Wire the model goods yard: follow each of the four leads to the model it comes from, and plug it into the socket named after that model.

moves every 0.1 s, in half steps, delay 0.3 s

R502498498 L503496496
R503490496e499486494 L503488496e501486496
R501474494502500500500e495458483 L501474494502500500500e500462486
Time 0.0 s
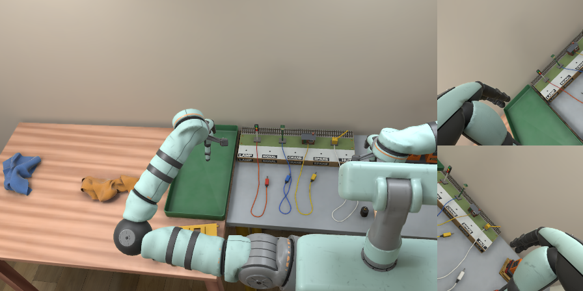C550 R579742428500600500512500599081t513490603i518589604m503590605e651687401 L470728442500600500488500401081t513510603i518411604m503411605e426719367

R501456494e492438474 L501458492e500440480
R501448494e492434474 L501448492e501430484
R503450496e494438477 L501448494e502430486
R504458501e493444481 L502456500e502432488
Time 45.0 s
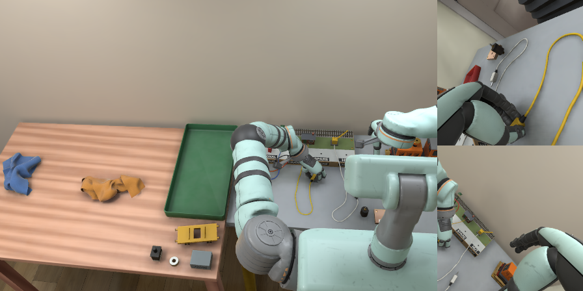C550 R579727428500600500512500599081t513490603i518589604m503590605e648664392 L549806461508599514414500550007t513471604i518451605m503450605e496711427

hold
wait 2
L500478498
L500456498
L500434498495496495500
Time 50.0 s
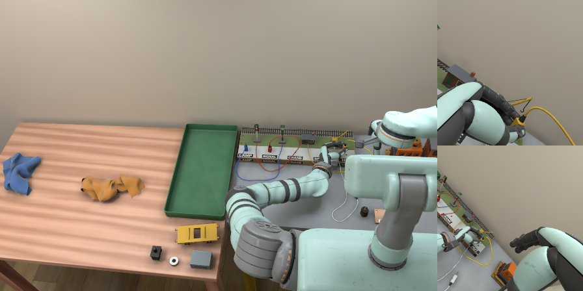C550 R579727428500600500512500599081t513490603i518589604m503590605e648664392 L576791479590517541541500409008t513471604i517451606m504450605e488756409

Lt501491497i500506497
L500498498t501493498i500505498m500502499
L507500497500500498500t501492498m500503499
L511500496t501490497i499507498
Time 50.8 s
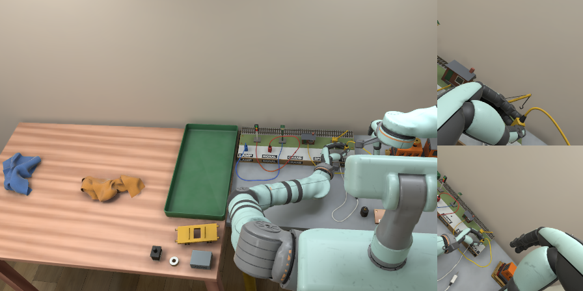C550 R579727428500600500512500599081t513490603i518589604m503590605e648664392 L578792479590516541541500409008t513471604i518451606m504450605e490757408

L500508498
L500510498t501489497i500509497
hold
Lt501487496i500510496m500505498
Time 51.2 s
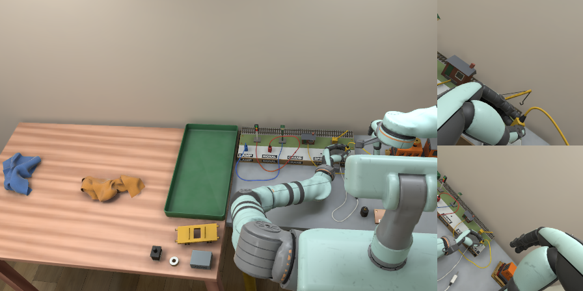C550 R579727428500600500512500599081t513490603i518589604m503590605e648664392 L579794479590515541541499409007t513471604i517451606m503450605e491759407

Lt501485495i499511496
hold
L500502498t501482493i499512495m500506497
L501506496t502475488i499518492m501509496
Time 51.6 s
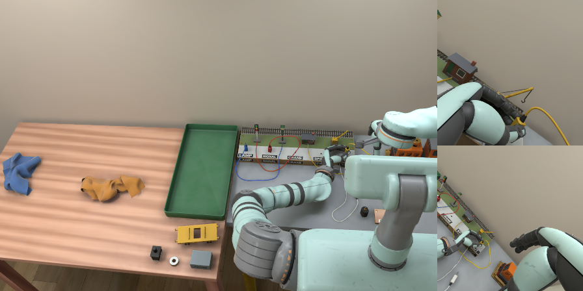C550 R579727428500600500512500599081t513490603i518589604m503590605e648664392 L579795479590515541541499409007t513471604i518451606m503450605e492759407

L501508496t502474488
L501510496
L499512496i497518492m500510496
L499514496
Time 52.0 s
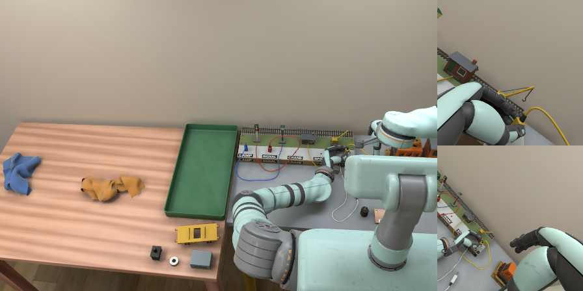C550 R579727428500600500512500599081t513490603i518589604m503590605e648664392 L579796479590515541541499409006t513470604i519451606m504450605e493760407

L501516496
L503516496
L503514496t501473487i495519491
hold
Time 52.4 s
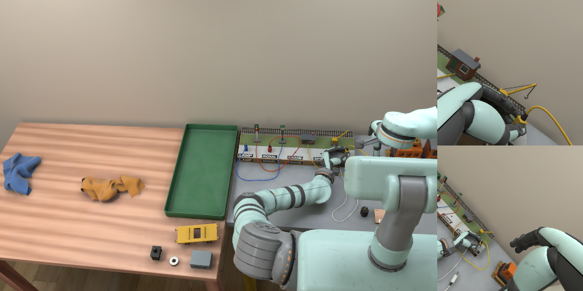C550 R579727428500600500512500599081t513490603i518589604m503590605e648664392 L579797479590514541542500409006t515470604i521451606m504450605e493760406

L503510494
hold
hold
L500502498
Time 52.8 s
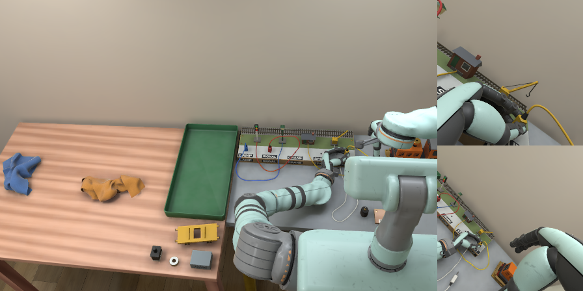C550 R579727428500600500512500599081t513490603i518589604m503590605e648664392 L579798479590514541542500409006t516469604i521451606m505450605e494761406

L500496498
L500494500
L500492500
hold
hold
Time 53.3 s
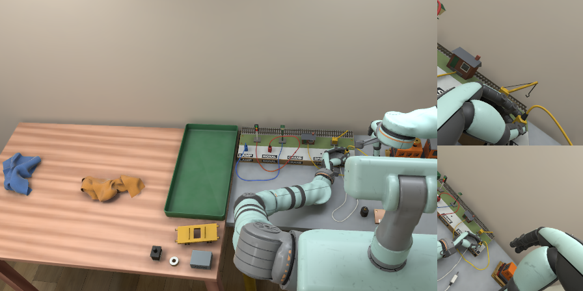C550 R579727428500600500512500599081t513490603i518589604m503590605e648664392 L579798479590515541542499409006t516469604i521451606m504450605e494761406

hold
L500496498t500481492i496514494m500506497
Lt499498498i497501498m500497499
L498496498t498509500i498492500m500492500
Lt499511500i499490500m500491500
L495496495t499512500i499490500m500492500
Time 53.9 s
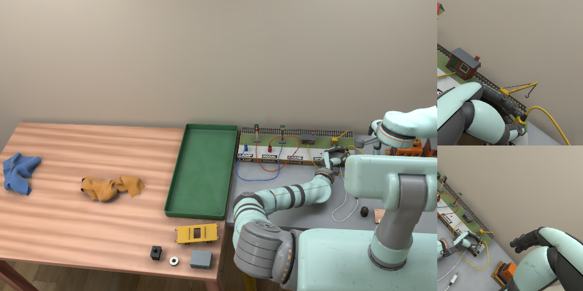C550 R579727428500600500512500599081t513490603i518589604m503590605e648664392 L579797479590515541541499409006t514469604i520451606m504450605e493761406

L494494491t500506500i499495500m500497500
L490492488t500502500i500499500
L483484481t500499500
L478476474500502500500e461488501
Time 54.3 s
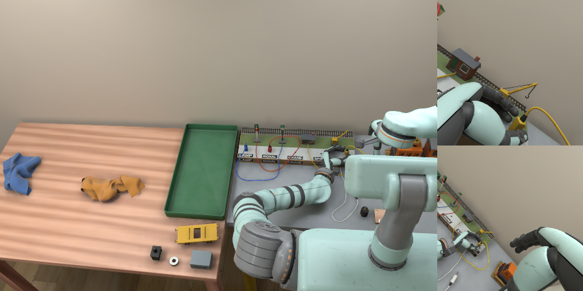C550 R580727428500600500512500599081t513490603i518589604m503590605e648664392 L578797479590515541541499409024t513479604i518442605m504442605e493761406

L479468472503508505500
L482462474508514512500
L489460480511522516500
L495458485513528519500
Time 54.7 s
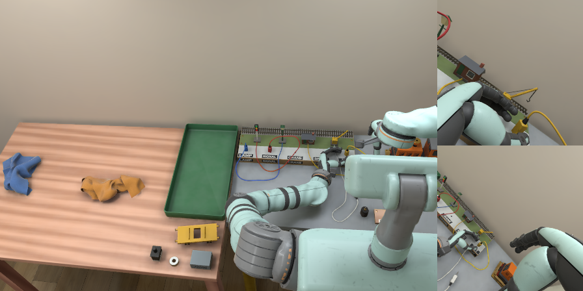C550 R579727428500600500512500599081t513490603i518589604m503590605e648664392 L575794475590515540541499409027t513481604i518441605m504441605e486759406

L497458485513530521500
L499460484513528519500
L499466482515528519500
L500474478517530521500
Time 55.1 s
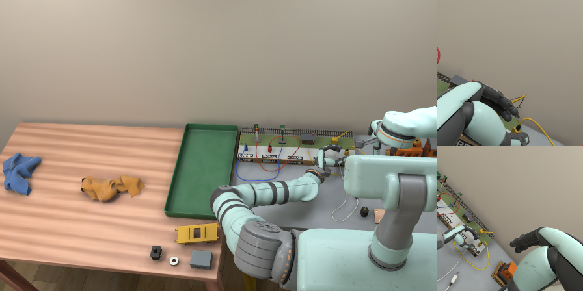C550 R579727428500600500512500599081t513490603i518589604m503590605e648664392 L572786470593523528526510404027t513480604i518441605m504441605e476752408

L500480476515530521500
L500488476515528519500
L502494476517528519500
L505494474517528519500
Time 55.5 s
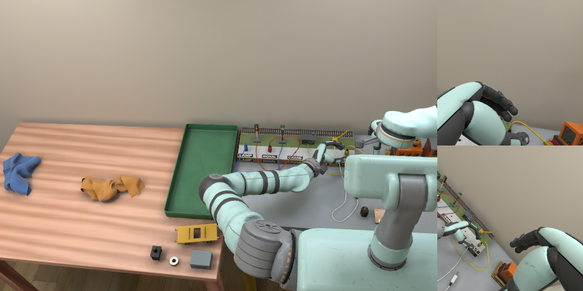C550 R579727428500600500512500599081t513490603i518589604m503590605e648664392 L572780466593536511502523403027t513480604i518441605m504441605e470743412

L505492474517526519500
L505494472517526519500
L507494473517526521500
L507492473517526521500
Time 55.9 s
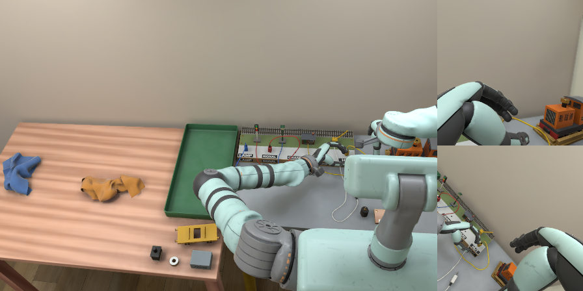C550 R579727428500600500512500599081t513490603i518589604m503590605e648664392 L572779460587549497478534408027t513480604i518441605m504441605e468738412

L509492473518526522500
L511494473519526520500e503512496
L513494474519524520500e504512499
L515492474518524522500e509496506
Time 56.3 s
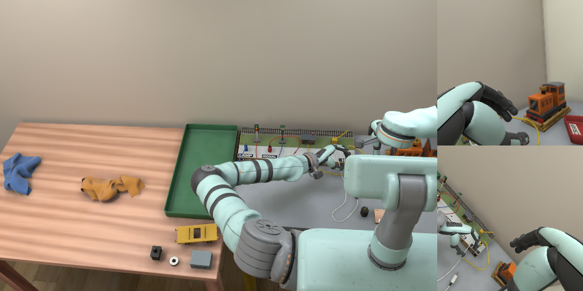C550 R579727428500600500512500599081t513490603i518589604m503590605e648664392 L573779455577563488455540420027t513480604i518441605m504441605e467735413

L514492476520522524500e513494508
L515494474520522522500e515494509
L516494477520522522500e518486515
L516494478520522524500
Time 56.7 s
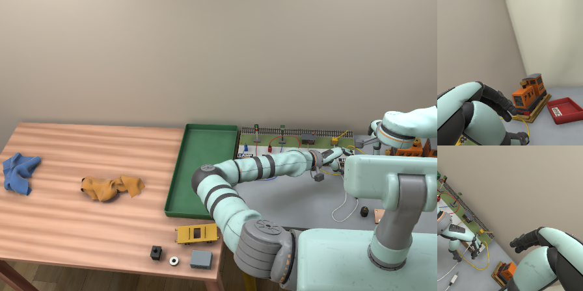C550 R579727428500600500512500599081t513490603i518589604m503590605e648664392 L574779450562577485434541437027t513480604i518441605m504441605e468735414

L516500480520520524500
L515506482520520524500
L515516484520518526500
L513522486520518526500
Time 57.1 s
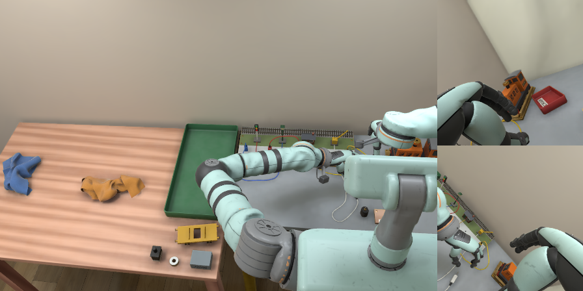C550 R579727428500600500512500599081t513490603i518589604m503590605e648664392 L577779446546588489418537455027t513480604i518441605m504441605e471732417

L513526486520518526500
L510532488519516528500
L510530490519516528500
L510526492519516528500
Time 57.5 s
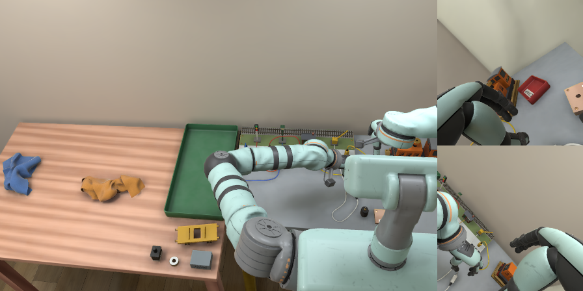C550 R579727428500600500512500599081t513490603i518589604m503590605e648664392 L579783443527596499407526473027t513480604i518441605m504441605e478729420

L507518493516514523500
L503512494511510518500
L501504496506504511500
hold
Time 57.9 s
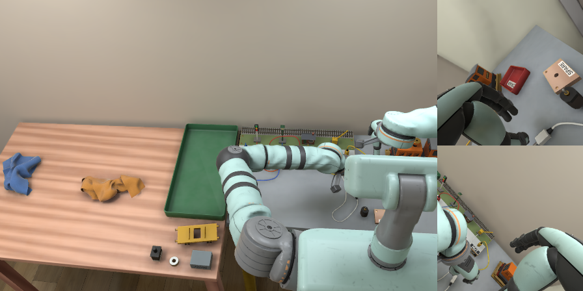C550 R579727428500600500512500599081t513490603i518589604m503590605e648664392 L581791442507599511401508488027t513480604i518441605m504441605e486727423

hold
hold
L498518498i500501500
L498538498t500493499i500505499m500502500
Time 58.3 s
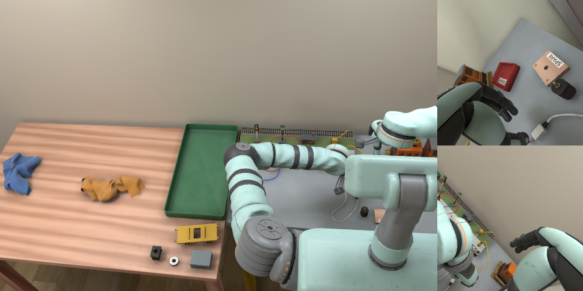C550 R580727428500600500512500599081t513490603i518589604m503590605e648664392 L581793441498599516400500492027t513480604i518441605m504441605e490726424

L498542498t500499500i500503500
L500540498t500496499i500504499
L501532496t501488497i499508498m500505499
L498518498t500499500i500501500m500501500
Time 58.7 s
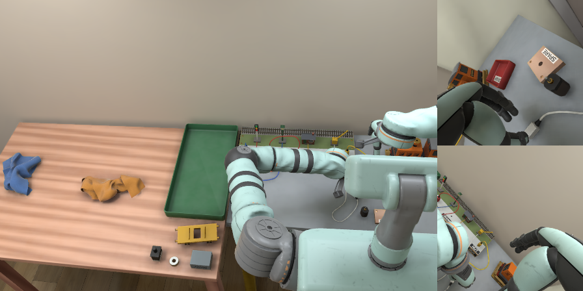C550 R580727428500600500512500599081t513490603i518589604m503590605e648664392 L581798441498599516400500492023t513478604i518444605m504442605e491729423

L498510498t501494499i500504499m500503499
L501506496t499507502i500495501m500499500
L500502498m500499501
hold
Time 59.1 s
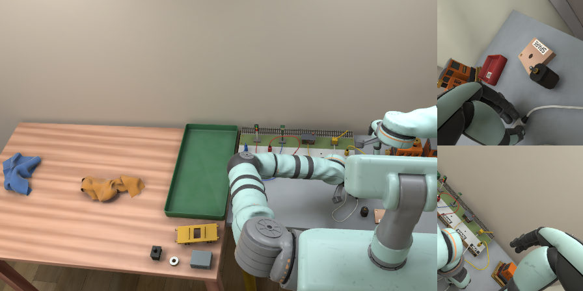C550 R580727428500600500512500599081t513490603i518589604m503590605e648664392 L581805441499599516400500492013t513472603i518448604m504445605e492734422

hold
Lt500497500i500501501m500503500
Lt500495501i500503501m500506500
Lt500495500i500504500
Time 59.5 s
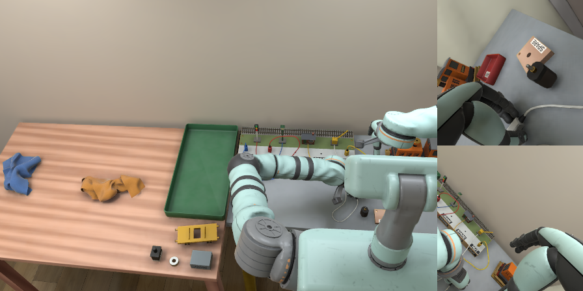C550 R579727428500600500512500599081t513490603i518589604m503590605e648664392 L581806441499599516400500492020t512477604i517445605m504444606e492735421

Lt500495500i500506500m500505500
L498500498i500503499m500501499
Lt501492498i500506499m500503499
Lt501486495i500509497m500504498
Lt502481492i500512495m500506497
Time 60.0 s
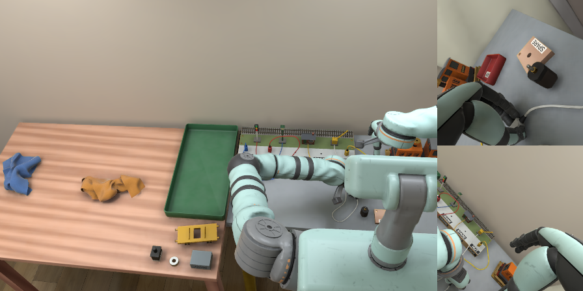C550 R580727428500600500512500599081t513490603i518589604m503590605e648664392 L581806441499599516400500492012t512473605i517448605m504450606e492735421

Lt502483493m500506497
Li499512495m500508497
hold
Lm500507497
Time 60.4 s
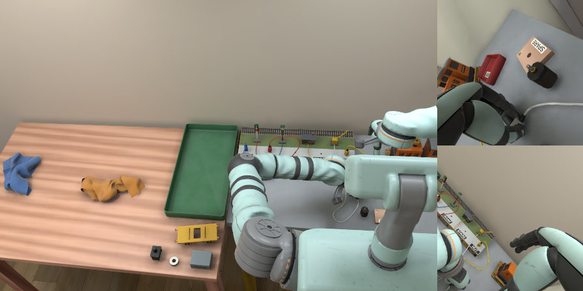C550 R580727428500600500512500599081t513490603i518589604m503590605e648664392 L581806441499599516400500492007t513470604i518450605m504450605e492735421

hold
L500494498t501489496i500508497m500504498
L500478498
L500456498500500498500
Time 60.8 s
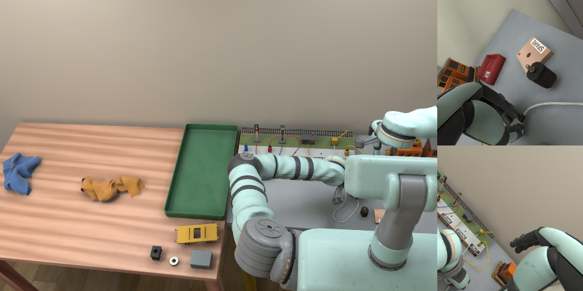C550 R579727428500600500512500599081t513490603i518589604m503590605e648664392 L581806441499599516400500492007t513470604i517450605m504451605e492735421

L498434498497496491500
L494422499495492485500
L487424502490488478500t501487496m500505498
L481434505487484471500t501485495i499510497
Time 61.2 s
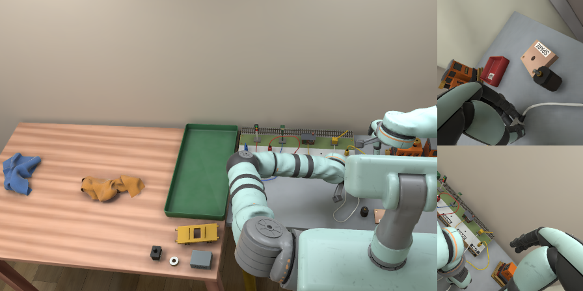C550 R580727429500600500512500599081t513490603i518589604m503590605e648664392 L581801441499599516400500492007t513470604i518450605m503451605e491732422

L475448506487482469500t501483494i499511496m500506497
L470460507487482471500i499512496
L464472510485482471500m501507497
L459484513485482471500
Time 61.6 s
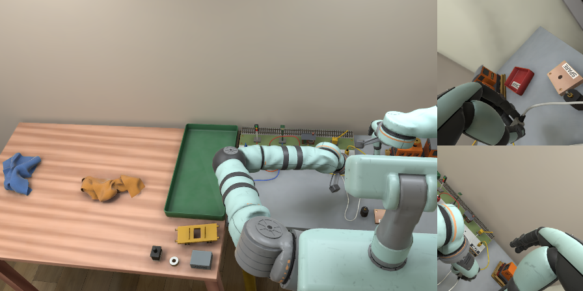C550 R580727428500600500512500599081t513490603i518589604m503590605e648664392 L579786442514598510403516483007t513470604i518450605m503451605e481728421

L457492515485482473500
L454498516485480473500
L452500516485478473500t500489497i500507498m500504499
L450502517484478475500t501489496e463488479
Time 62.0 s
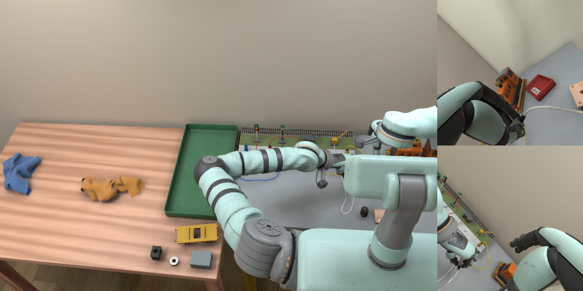C550 R579727428500600500512500599081t513490603i518589604m503590605e648664392 L572779444535594503412534467007t512470604i517451605m503451605e468730416

L452500520486478475500t500490497e473468493
L452500520486478475500i500506498m500504498e478462496
L452500520484478477500t500491497e481474493
L453498524484476477500t501492497e482492487
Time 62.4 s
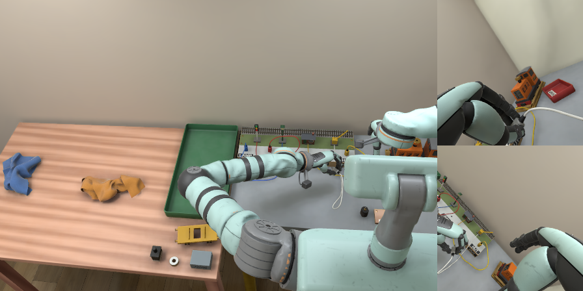C550 R579727428500600500512500599081t513490603i518589604m503590605e648664392 L562779449553585499427545449007t512471604i517451605m504451605e458731410

L457498525486476477500i500505498m500503499e481504482
L457500525486476477500e483512483
L461500526485474479500t501490497i500505498e487516483
L465500526485474479500t501489497i500507498m500504498
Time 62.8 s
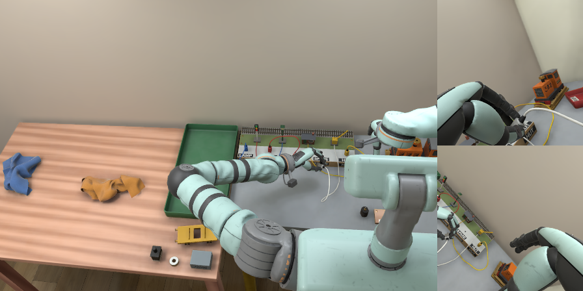C550 R579727429500600500512500599081t513490603i518589604m503590605e648664392 L551779454568573500446550432008t512471604i517451605m503451605e453725407

L467500527487474479500t501488496i500507497
L471500527487472479500t501487496i500508497m500505498
L475498528487472479500
L477500528487472479500t501488496
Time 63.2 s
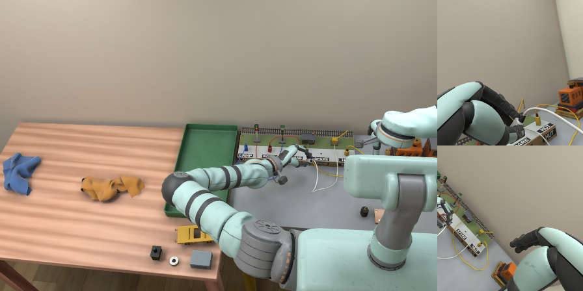C550 R579727429500600500512500599081t513490603i518589604m503590605e648664392 L543779461579561506469548418008t512471604i517450605m503450605e449728403

L481500527487472479500i500507498
L485498526489472480500t501489497
L490500525489470480500
L493498525489470480500
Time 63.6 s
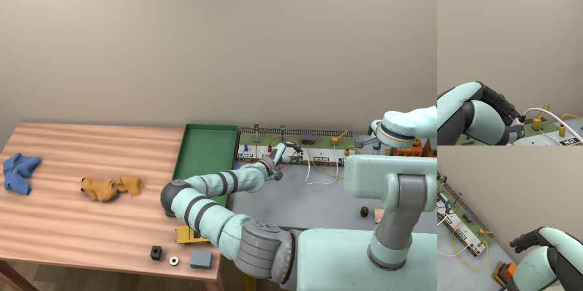C550 R579727428500600500512500599081t513490603i518589604m503590605e648664392 L536779468585549518495542409007t512471604i518451605m503451605e448733400

L496502524489472480500t501488496
L496506522491472480500t501490497i499505498m501504498
L498510520491470480500t501491497
L501514518489470480500t501490497i499506498
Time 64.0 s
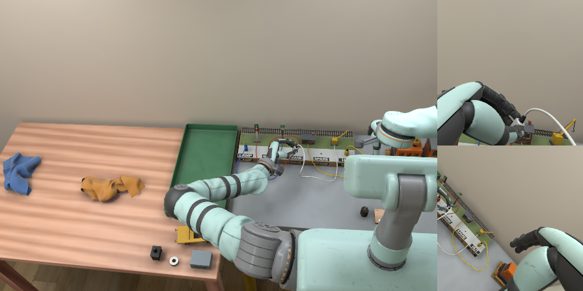C550 R579727428500600500512500599081t513490603i518589604m503590605e648664392 L533779475587538533521532408008t512471605i518451605m503451605e450737400

L503518515489470480500t501489496e533528510
L504520513491470480500t501488496i500507497
L504520511493470482500
L505522507493472482500
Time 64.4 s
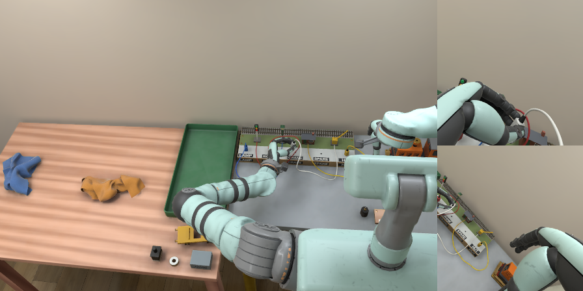C550 R579727428500600500512500599081t513490603i518589604m503590605e648664392 L533782480583527549545520413008t512471604i517451605m504451605e455743400

L504520503493476482500t501489496
L504518501494480487500i499506498
L502512500
L502506498500496498500i499507498
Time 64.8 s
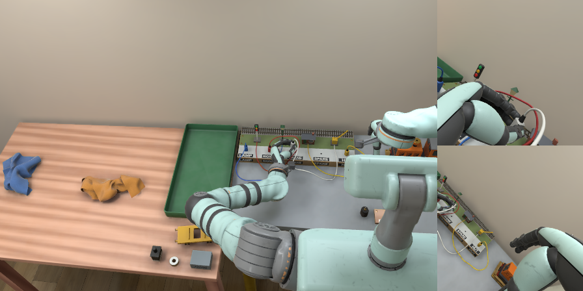C550 R579727428500600500512500599081t513490603i518589604m503590605e648664392 L533787484573519565565506425007t512471604i518451605m504450605e462751401

L500502498t502488496
Lt502487496i500508497
hold
hold
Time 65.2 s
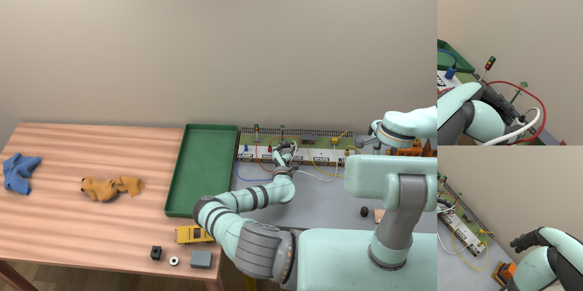C550 R579727428500600500512500599081t513490603i518589604m503590605e648664392 L533791484568516571572500431007t512470604i517450605m504450605e466755401

Lt502488496
hold
L506498499500500502500
L512500500497500504500
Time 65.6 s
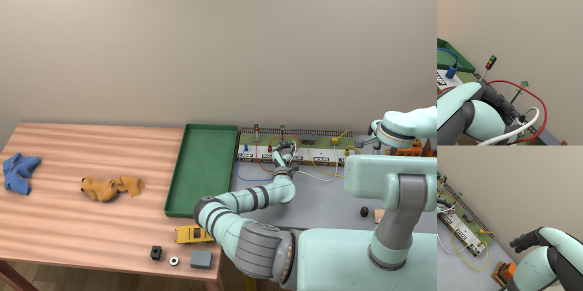C550 R579727428500600500512500599081t513490603i518589604m503590605e648664392 L533791484568516572573500431007t512470604i517451605m504450605e466755401

L514500500
L512500500500500502500
L508502499500500502500
L502504498
L500506498
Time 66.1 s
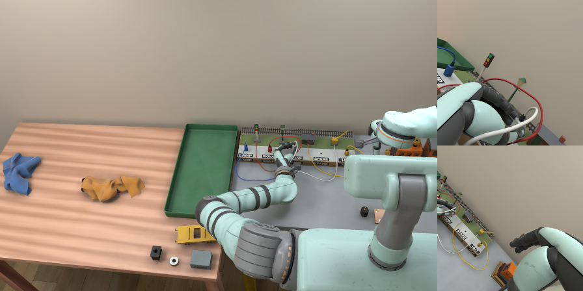C550 R579727428500600500512500599081t513490603i518589604m503590605e648664392 L535792485568518571573500431007t513471604i517451605m504450605e468755401

L500510498
L500508498
hold
Lt501487495i500508497m500505498
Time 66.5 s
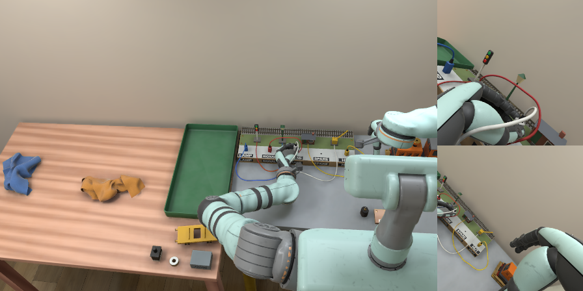C550 R579727428500600500512500599081t513490603i518589604m503590605e648664392 L536793485567519571573501431007t513471604i517451605m504450605e469756401

Lt501485495i500509497
Lt501483493i499511496m500506497
L501502496t503476489i499515493m500509496
L503506496t503474488i498517493
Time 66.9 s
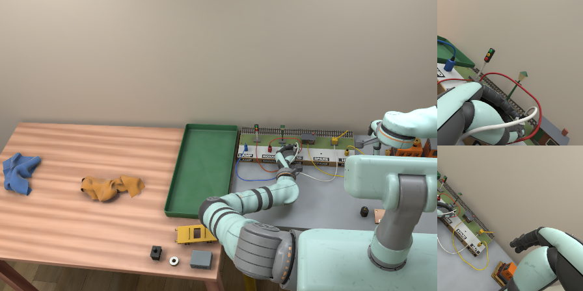C550 R579727428500600500512500599081t513490603i518589604m503590605e648664392 L536795485567519571573501431007t513470604i518451605m504450605e470756401

L503510496m500510496
L503512496i499517493
L503514494i502518492
L505516495t503475488i501519492
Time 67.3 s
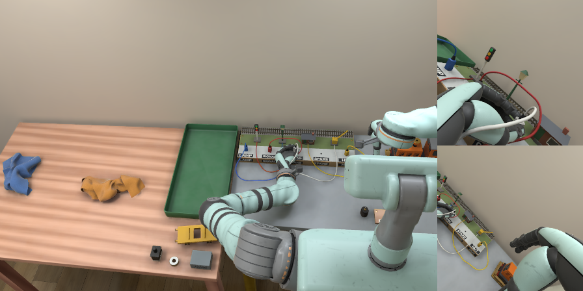C550 R579727428500600500512500599081t513490603i518589604m503590605e648664392 L536795485567519571573501431006t513470604i518451605m504450605e470757401

L505514497
L505512497
L505512497
hold
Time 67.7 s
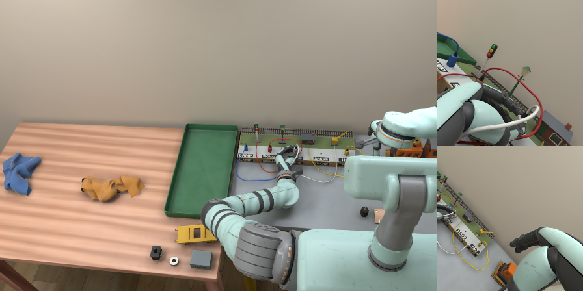C550 R579727428500600500512500599081t513490603i518589604m503590605e648664392 L536797485567518572573501431006t516469604i524451605m504450606e471758401

hold
L502504498
L500496500
L500492500
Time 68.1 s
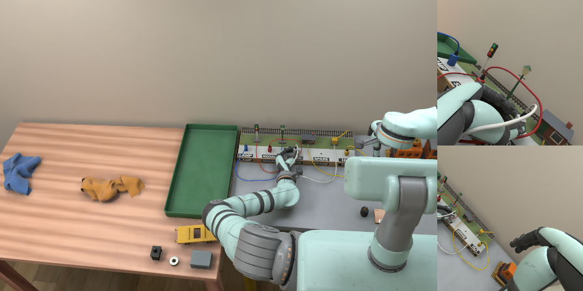C550 R579727428500600500512500599081t513490603i518589604m503590605e648664393 L536798485567518572573501431006t516468604i519450606m504450606e472759400

L500492500
Lt502474487m501512494
hold
hold
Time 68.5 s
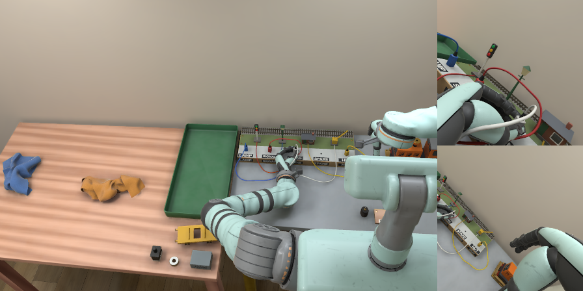C550 R579728429500600500512500599081t513490603i518589604m503590605e648664392 L536797485567519571573501431006t515469604i518450605m503450606e471758401

hold
Lt502478490i499516493m500509496
Lt500494497i499503498m500498498
L500496498t499514501i500488500m500486500
Lt499520501i500484500m500482500
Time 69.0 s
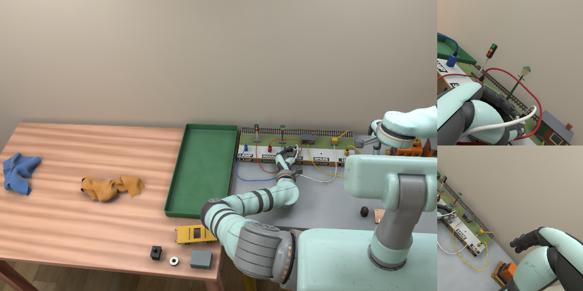C550 R579727428500600500512500599081t513490603i518589604m503590605e648664392 L536797485567519571573501431006t514469604i518450605m504450606e471758400

L499496496t499522500i500481500
L497496493t500513500i499489500e497494506
L496494489t500504500i499496500m500498500
L493492482
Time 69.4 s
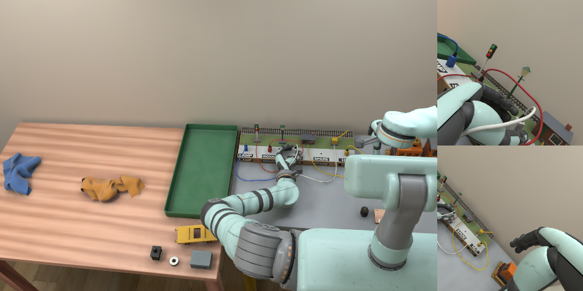C550 R579727428500600500512500599081t513490603i518589604m503590605e648664392 L536797485567519571573501431031t513482605i519439605m503437606e471758401

L487488473t500499500
L480484462
L478474453
L474466451
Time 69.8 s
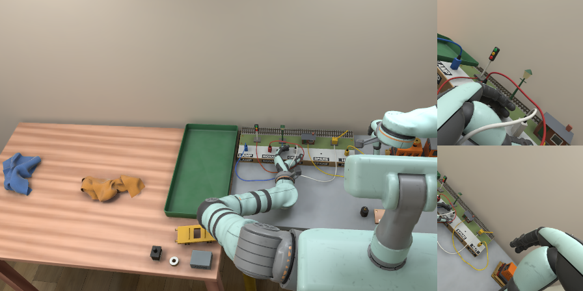C550 R579727429500600500512500599081t513490603i518589604m503590605e648664392 L534796482567519571573500431045t513489605i518432605m503432606e468757400

L474458453
L478450455
L479440460
L482434464e461460491
